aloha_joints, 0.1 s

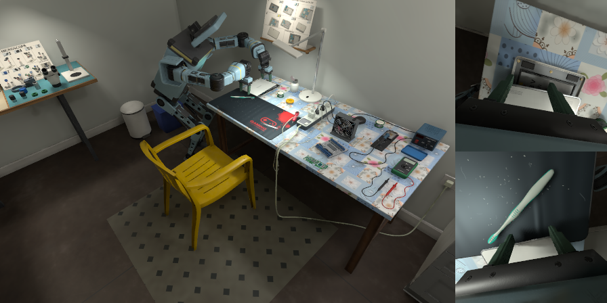R joints 120 11 -87 86 86 -93 12, 521 -1 37, -2 -3 -100, -89 45 0, 70. L joints 130 30 -102 78 85 -86 -68, 637 231 42, 9 20 -98, 90 -44 0, 70. Torso joints 280. Base. Camera 1072 -1734 1035, -29 69 -66, 94 34 -6
[2.273, 0.519, -1.785, 1.356, 1.479, -1.508, -1.188, 0.63, 2.101, 0.184, -1.526, 1.496, 1.502, -1.631, 0.202, 0.64, 0.280, 0.000, 0.000, 0.000]

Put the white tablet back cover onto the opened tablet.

[2.261, 0.512, -1.772, 1.352, 1.510, -1.496, -1.227, 0.63, 2.104, 0.168, -1.530, 1.495, 1.490, -1.579, 0.258, 0.64, 0.280, 0.000, 0.000, 0.000]
